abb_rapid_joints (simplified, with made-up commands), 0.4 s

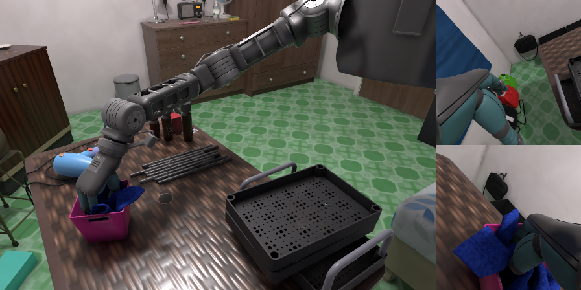R joints 51 41 -39 55 54 -52 1, 713 -451 61, 1 1 -100, 100 0 1, 2, tips 16 42 122, 17 60 126, 4 59 126, -13 53 122. L joints 69 58 -52 134 61 -98 64, 451 194 307, 0 0 -100, -100 0 0, 96, tips 15 12 123, 21 -106 124, 4 -106 125, -13 -107 122. Torso joints 265. Base. Camera 959 33 531, -70 -49 -52, -57 82 -1
T_ROB_R: MoveAbsJ [50.8,40.9,-39.3,54.6,54.2,-52.4,0.5], v10, fine, tool0;
T_ROB_R: g_MoveTo 2.1;
T_ROB_R: Set_thumb [15.5,42.2,122.1];
T_ROB_R: Set_index [16.5,59.8,125.7];
T_ROB_R: Set_middle [3.5,58.7,125.9];
T_ROB_R: Set_ring [-12.7,52.6,122.1];
T_ROB_L: MoveAbsJ [68.9,58.3,-51.7,134.3,60.6,-98.1,63.9], v10, fine, tool0;
T_ROB_L: g_MoveTo 96.0;
T_ROB_L: Set_thumb [15.1,12.0,123.1];
T_ROB_L: Set_index [21.1,-105.7,124.2];
T_ROB_L: Set_middle [4.0,-106.2,125.3];
T_ROB_L: Set_ring [-12.5,-106.9,121.5];
Set_torso [264.9];
Set_base [0.0,0.0,0.0];

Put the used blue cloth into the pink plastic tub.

T_ROB_R: MoveAbsJ [49.9,39.1,-39.3,51.1,54.1,-49.3,-1.1], v80, fine, tool0;
T_ROB_R: g_MoveTo 0.0;
T_ROB_R: Set_thumb [19.6,68.8,108.0];
T_ROB_R: Set_index [20.1,36.7,115.9];
T_ROB_R: Set_middle [4.6,46.7,119.9];
T_ROB_R: Set_ring [-12.9,52.4,121.3];
Set_base [-0.1,0.0,0.0];
